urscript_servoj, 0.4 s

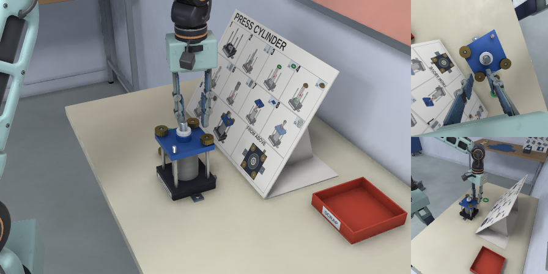R joints -45 26 -5 88 3 66 130, 422 344 938, 0 0 -100, -100 1 0, 37. Torso joints 246. Base. Camera 256 -566 1474, 17 83 -54, 98 -21 -1
servoj([-0.7842, 0.4547, -0.0893, 1.5382, 0.0466, 1.1528, 2.2694])
rq_move(186)
set_torso([0.246])
set_base([0.000, 0.000, 0.0000])

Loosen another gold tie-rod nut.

servoj([-0.7841, 0.4546, -0.0893, 1.5377, 0.0471, 1.1535, 2.2708])
rq_move(254)
